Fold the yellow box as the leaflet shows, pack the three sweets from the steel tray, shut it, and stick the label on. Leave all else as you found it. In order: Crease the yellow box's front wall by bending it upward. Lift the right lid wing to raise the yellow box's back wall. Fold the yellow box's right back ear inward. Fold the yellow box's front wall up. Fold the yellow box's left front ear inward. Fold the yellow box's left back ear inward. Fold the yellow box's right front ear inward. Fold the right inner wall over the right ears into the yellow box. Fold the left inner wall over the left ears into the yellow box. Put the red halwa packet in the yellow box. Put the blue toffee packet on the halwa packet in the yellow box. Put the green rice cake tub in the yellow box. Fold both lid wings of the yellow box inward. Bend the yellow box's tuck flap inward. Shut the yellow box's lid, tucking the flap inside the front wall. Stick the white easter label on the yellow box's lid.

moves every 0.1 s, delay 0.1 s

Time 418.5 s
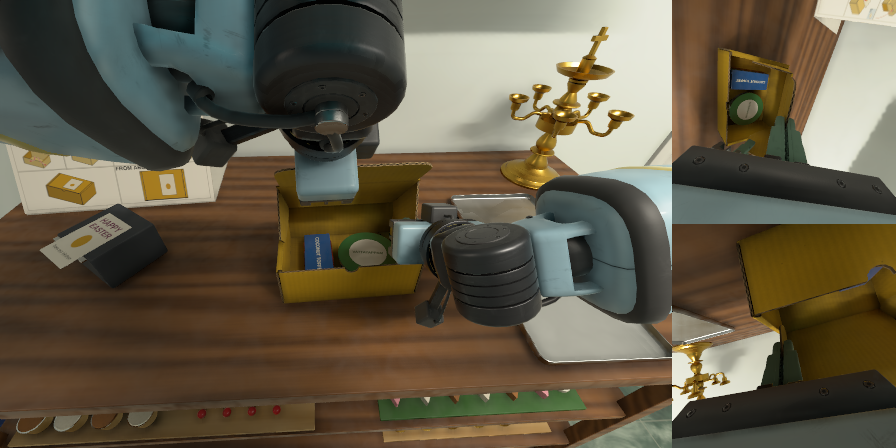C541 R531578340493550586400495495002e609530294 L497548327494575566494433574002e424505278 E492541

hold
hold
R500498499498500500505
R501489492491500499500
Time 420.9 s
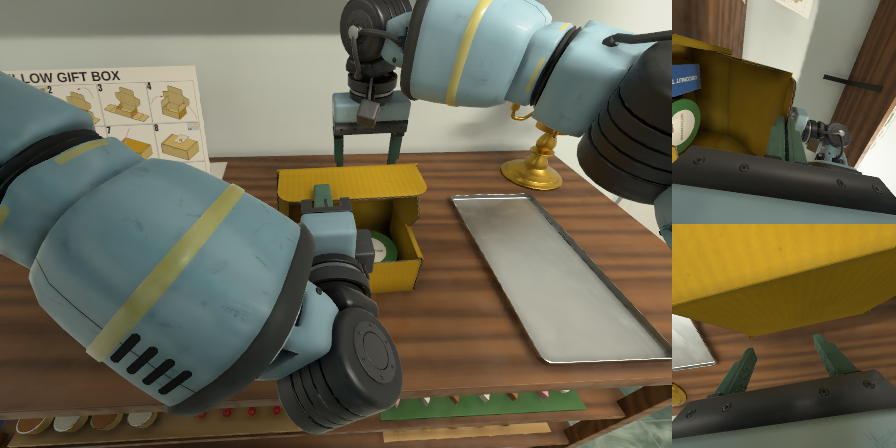C542 R509571362500600506400500492080e564524304 L497554328491504600500400504002e441505279 E492541

R484516481 L500491500481500498500
R496509490 L500491501481500498500
L500492503481500498500e477500497
R500504497 L499493505480499498500e478507501
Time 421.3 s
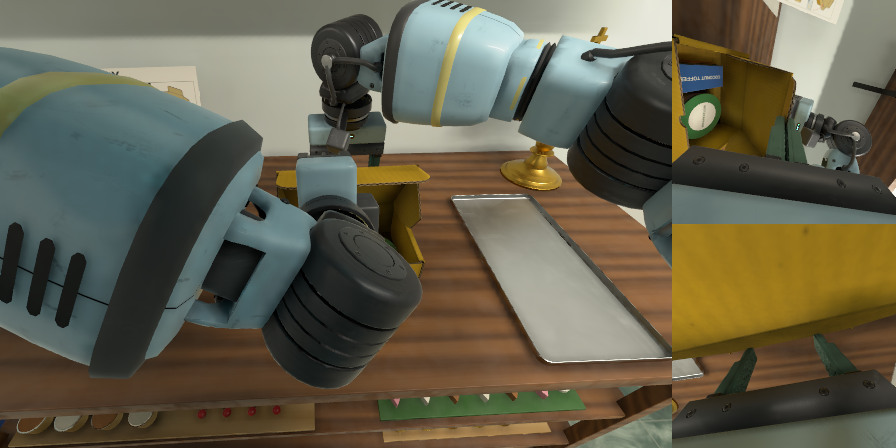C541 R505574358499600508400500492080e564524305 L497550328492534594497406534002e430501277 E492541

L499495505483500498516
L499498504491500499500
hold
hold
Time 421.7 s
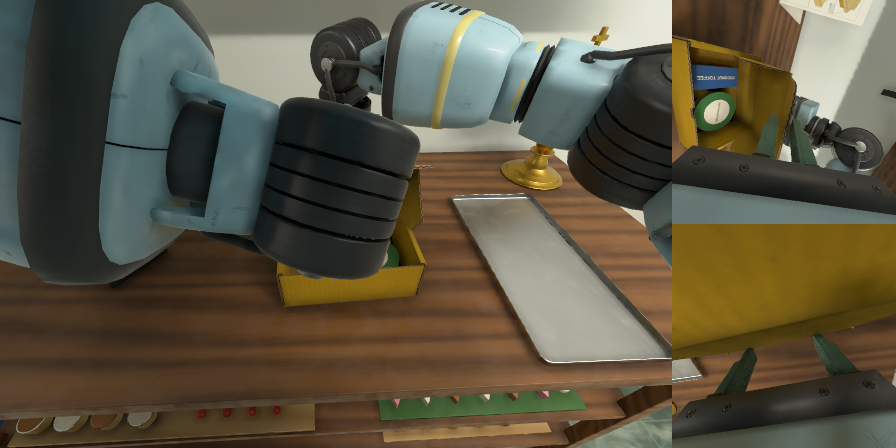C542 R505575357500600507400500492080e565524305 L497548329493548587496413548018e426502276 E492541

L500499499500499500500
L500496493
L501493487
L502490482e499500500
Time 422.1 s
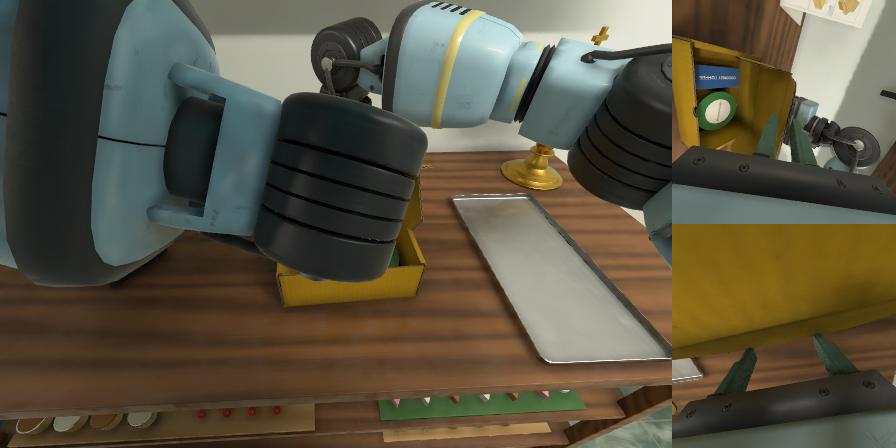C542 R505575358499600507400500492080e565524305 L497547326492548587496413548018e427501276 E492541

L505490482498500500492e500505503
L512492491491500499500e507505504
L520495499484500499487
L523495501482500499500
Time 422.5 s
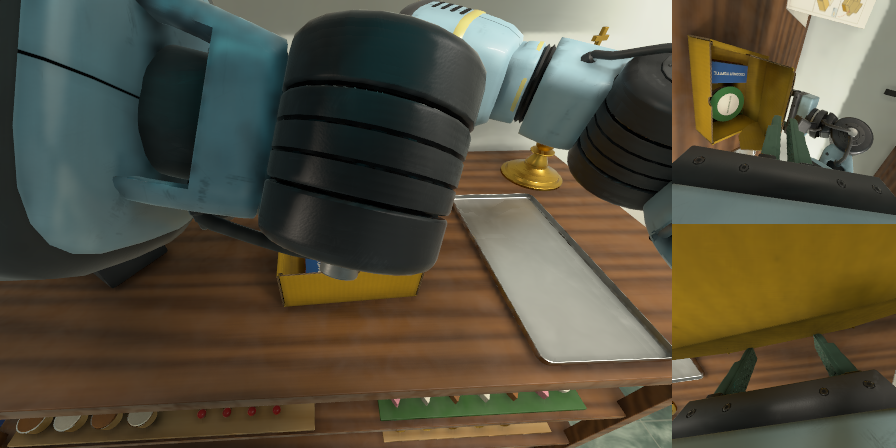C541 R505575357500600507400500492080e565524305 L502543322493559580495419559000e429503277 E492541

L521496500484500498500
L511498500491500499500
L503500500
hold
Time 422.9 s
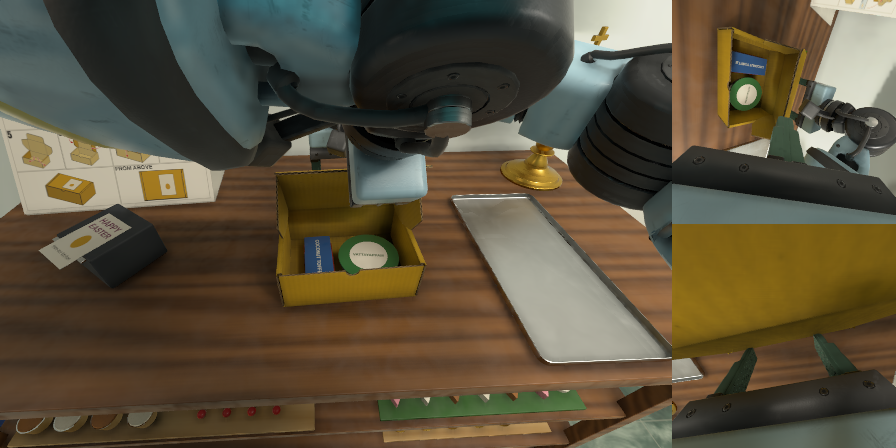C542 R505575358500600507400500492080e564524305 L508542322493571570494429570000e434503278 E492541

hold
R500500497 L499506507499500500500
R500500496500499500500 L498512511
R499500497 L499518505502500500500
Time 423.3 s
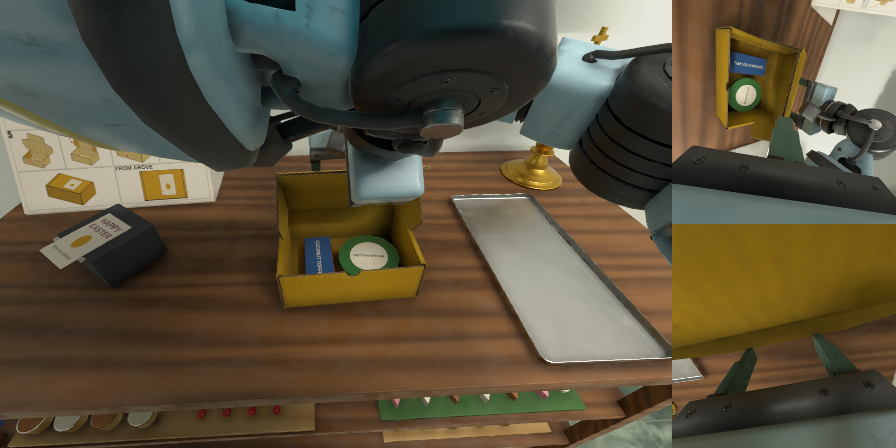C541 R505575357500600507400500491080e565524305 L507544324493571570494430571000e434504279 E492541

L500522497506500500500
R500503497 L500525494507499500500
R500504497 L500526494507499501500
R500504496 L500525496507500501500
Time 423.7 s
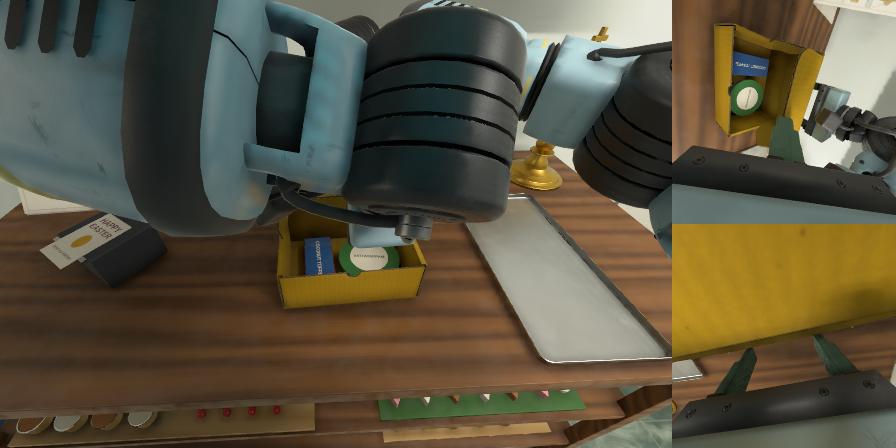C541 R505575357499600508400500491080e566524305 L508552322493566575494425565000e434507280 E492541

R500504496 L500526497506500501500
R501504496 L500526499506500501500
R501505496 L500526502507500501500
R501505496 L499526505506500500500e508509504
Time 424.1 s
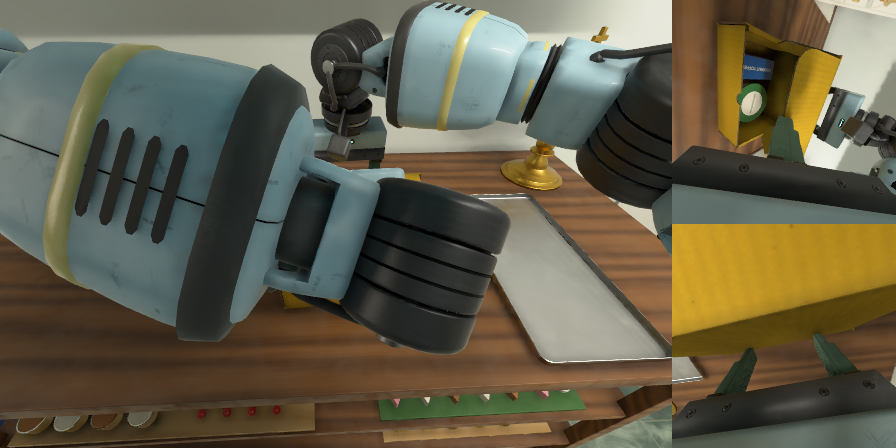C541 R505575355499600508400500491080e567524305 L508565320493557582495418557000e438512283 E492541

L499525507506500500500
R501504497 L498523511506500501500
R500504497 L498523513505500501500
R500505496 L498521516504500500500
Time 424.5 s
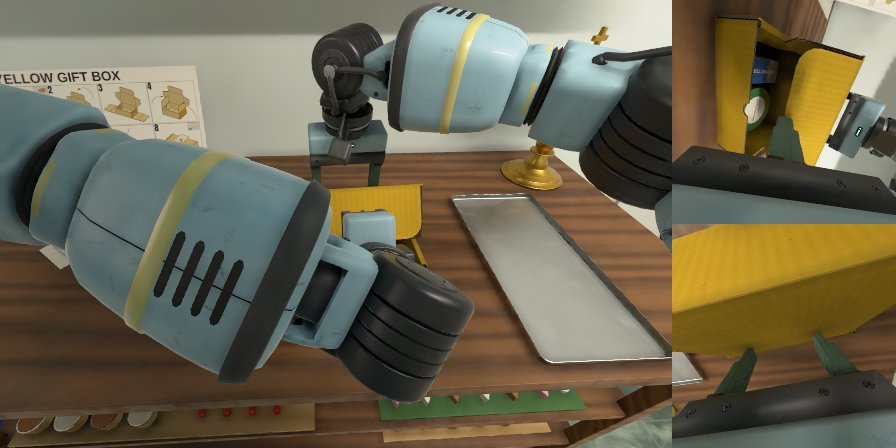C541 R505576354499600507400500491080e567524305 L507575324492550586496413550000e441517285 E492541

R500505496 L498519516504500500500
L499511511
L499504504
hold
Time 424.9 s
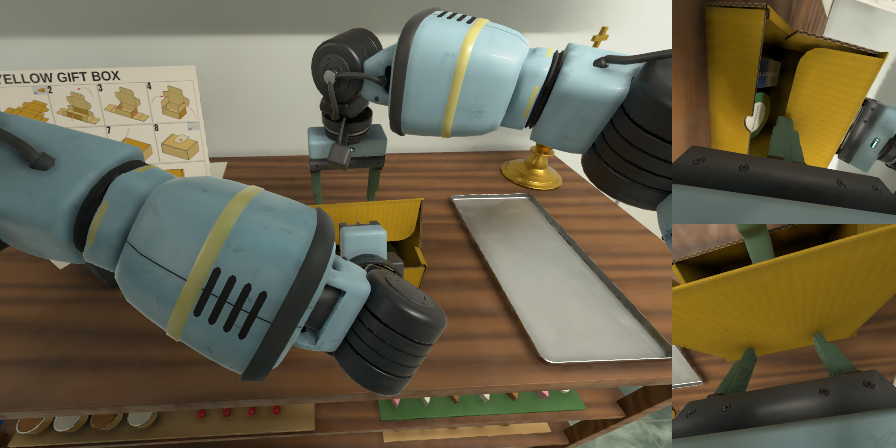C541 R505577354499600507400500491080e568525305 L507580329492547588496412547000e442521286 E492541

hold
R500505495 L500504495500499500500
R501508489500499500500 L501507488500498500500
R501512486 L502507485
R501515487 L502503485
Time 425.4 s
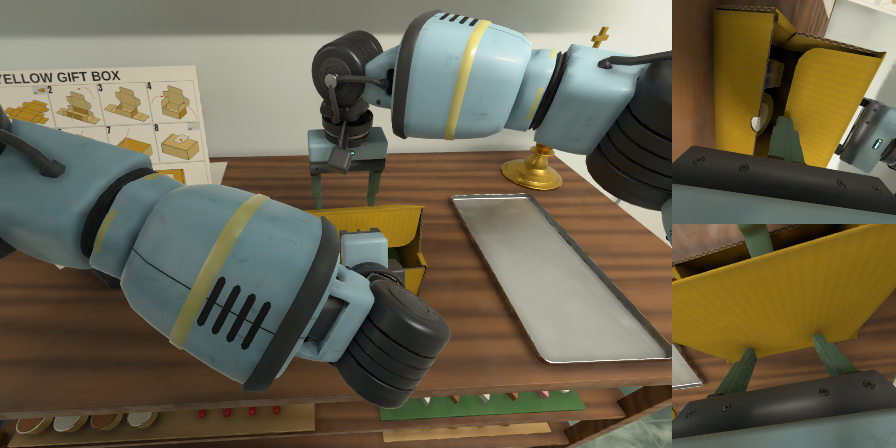C542 R505578351499600508400499491080e571525305 L507582325491547588495412547000e444522286 E492541

R501517490e505502500 L502496483
R501518492 L502490480500500500500
R501518495 L502487478
R501517498 L502488479
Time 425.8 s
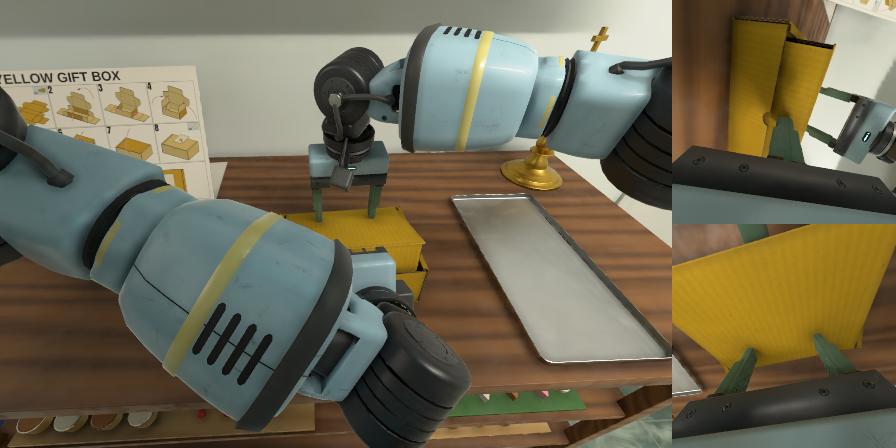C541 R505583347499600508400500490080e572526305 L508580317491547588495412547000e445521286 E492541

R500510500 L502492487
hold
hold
hold
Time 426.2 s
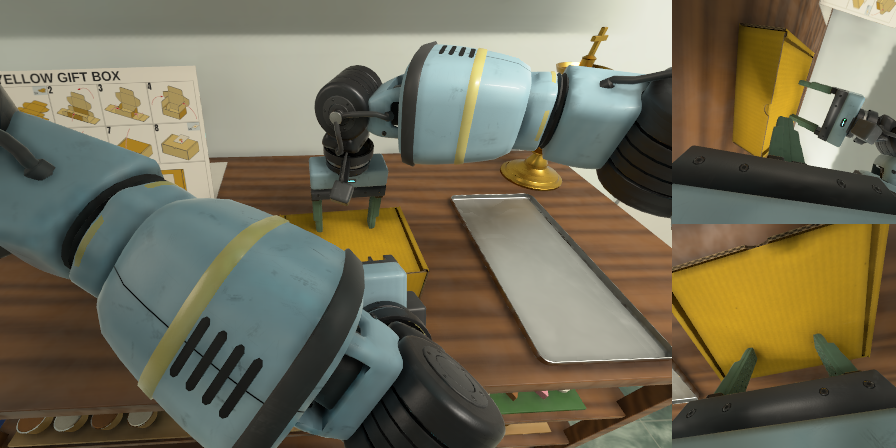C541 R505586347499600507400499490080e573527305 L509577312491547588495412547000e446520285 E492541

hold
R502489501499495500488 L481486495500500500510
R504476500499488501480 L463473491500501500508e460477492
R509474499500479503500 L454478497500505499500e443477488
R515482498500471504487 L455492507499509499503e433488486
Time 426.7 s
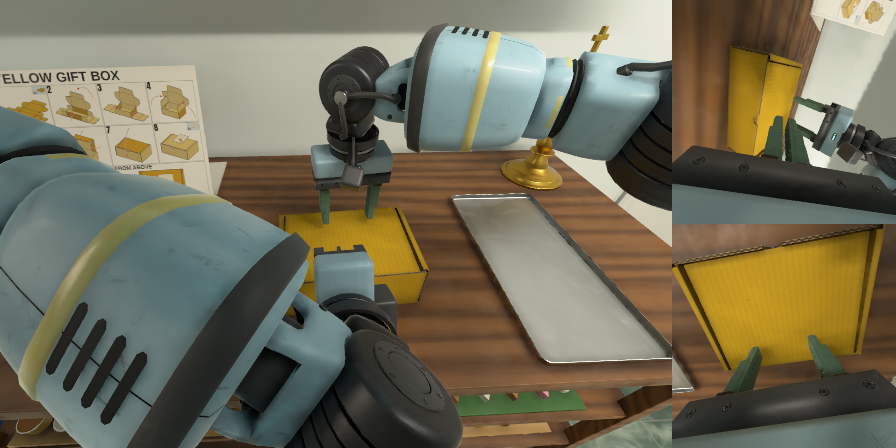C541 R507579347496600506404497473060e576524304 L496570311494547588496412547006e431513283 E492541

R519489499500468504500 L459502525499512498500
R520493499500467504492 L461507539500513498505
R520495498501467505500 L452509539500513498500
R521495497502468506492 L441509533500513498503e423514455
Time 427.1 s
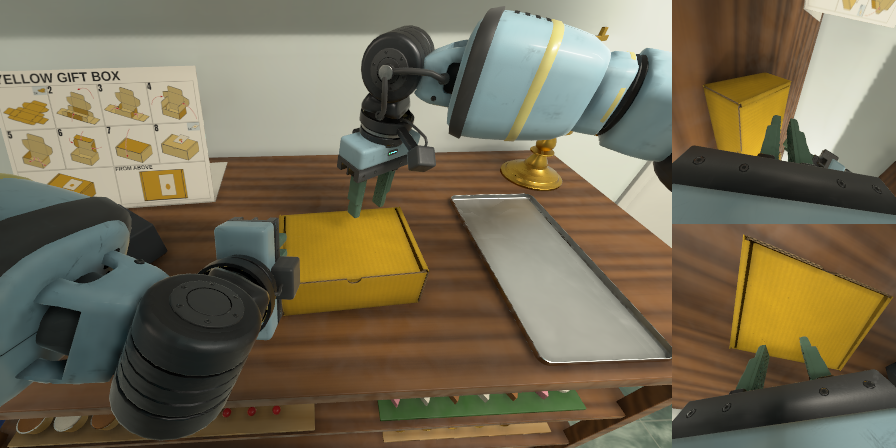C542 R516575346487599503429492431044e587527302 L477572324512547587503412547011e399517272 E492541

R520495497503470506500 L433508519501513498500e427512442
R519495498503471505492 L431507506501512498500e431515432
R518496498504472505500 L435508492500512498500e441522427
R518496498504473505500 L440508481500511498500e453523424
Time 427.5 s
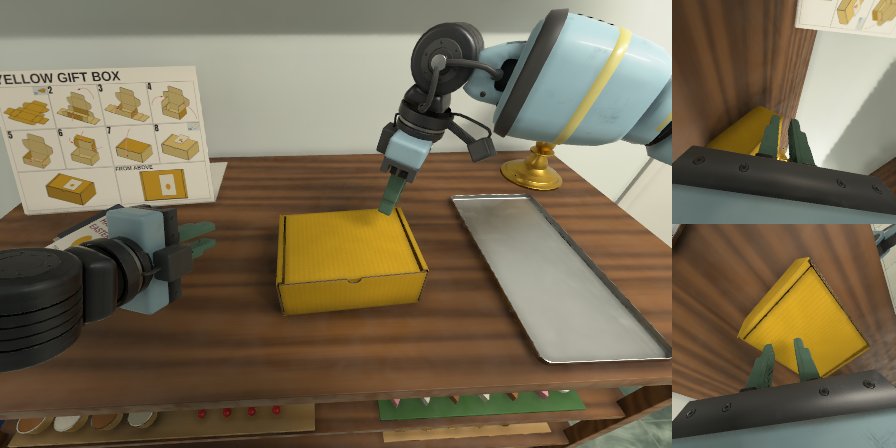C542 R524573345478597500466492406028e598530299 L448575328529546584509411545014e370524245 E492541

R517497498504475505492 L450507476501510498505e466526429
R513498498503480504500 L467505477501508498500e479524445
R511498499503485503500 L479504479501507499500e489519459
R509498500503486503500 L484504481500506499500e492516463
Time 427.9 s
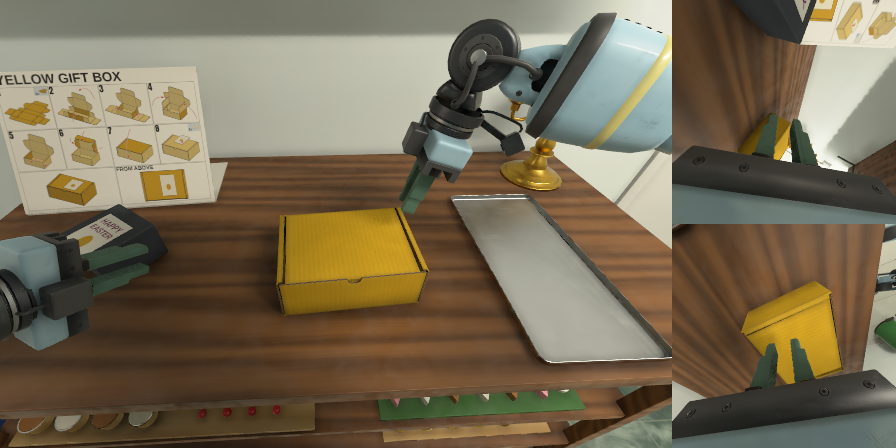C541 R530572344472596498494496400020e603532297 L433578320540544581512410542019e360532224 E492541

R509499499503487503500 L484504481500505499503e495519465
R507498499502490502500 L484503485500505499500e496521468
L484503492501505500500
L484504498501505500500
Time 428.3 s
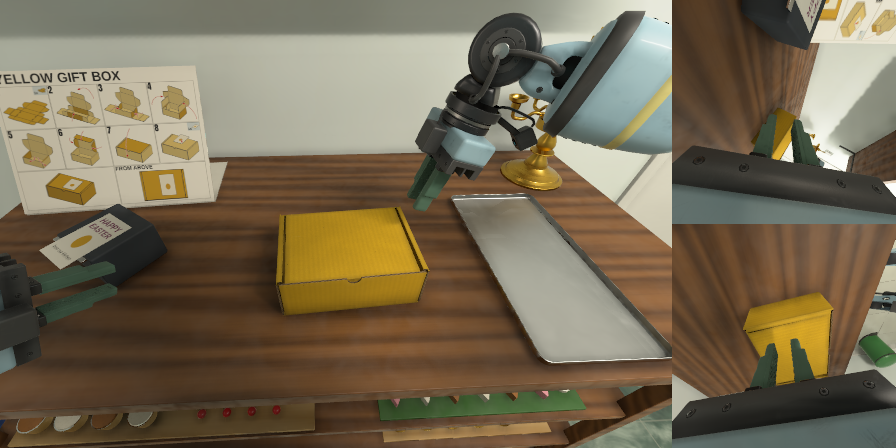C541 R533571344469595497511500401020e607533296 L425578312547542578514410541022e357540208 E492541

L484503499500505499500
L483503499500505499500
L483503498501505499500
L482503499501505499503
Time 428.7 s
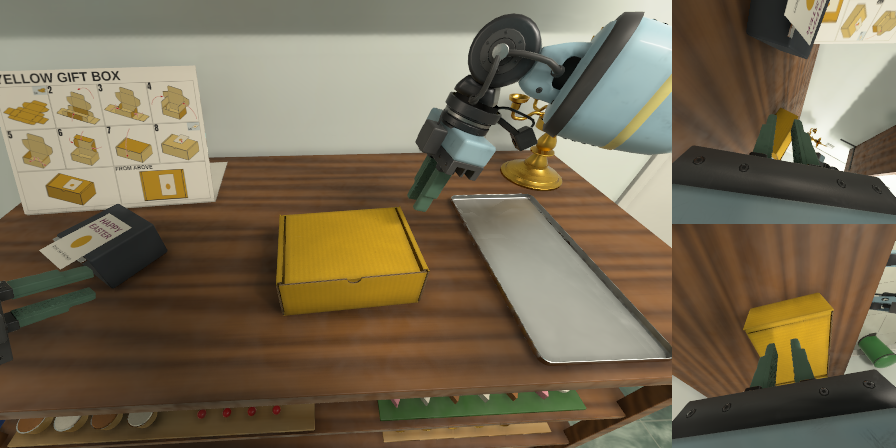C541 R533571344469595497511500401020e607533295 L418580312552541575515409539022e357546202 E492541

L479503500501505499500
L476503501501506499500
L476503501501506499500e499499499
L477503501502506499500e499496502
